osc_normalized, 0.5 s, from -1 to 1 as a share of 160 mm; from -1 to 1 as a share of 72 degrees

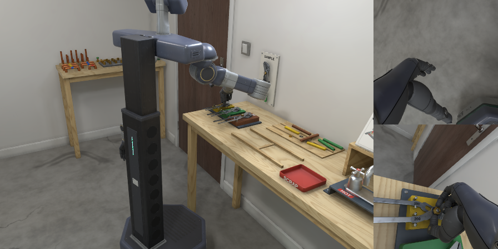R 516 25 890, 2 2 -100, 67 75 3, 9, tips 17 30 107, 18 65 108, 6 43 74, -10 40 66, -22 40 59. L 107 468 496, -9 -47 -88, -15 -87 48, 96, tips 15 12 123, 21 -106 124, 4 -106 125, -13 -107 122, -28 -104 102. Base. Camera -948 -1185 1612, 63 66 -41, 72 -69 0

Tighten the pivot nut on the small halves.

[0.006, 0.014, 0.003, 0.000, -0.001, 0.524, 0.80, 0.000, 0.000, 0.000, 0.000, 0.000, 0.000, 0.000, 0.000, 0.000, 0.000, 0.000, 0.000, 0.000, 0.000, 0.000, 0.000, 0.000, 0.000, 0.000, 0.000, 0.000, -1.00, 0.000, 0.000, 0.000, 0.000, 0.000, 0.000, 0.000, 0.000, 0.000, 0.000, 0.000, 0.000, 0.000, 0.000, 0.000, 0.000, 0.000, 0.000]
